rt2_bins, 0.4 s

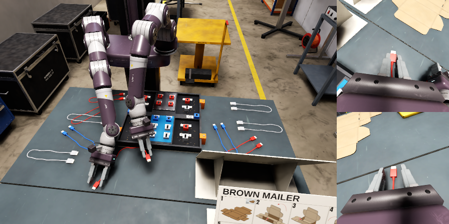R 730 -31 22, 81 -15 -56, -19 -98 0, 44. L 629 171 107, 64 28 -72, 41 -91 1, 17. Base. Camera 1133 307 837, -72 -7 -69, -9 100 0

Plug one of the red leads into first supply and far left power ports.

0 127 128 123 128 128 128 135 128 128 128 128 128 128 255 128 128 128
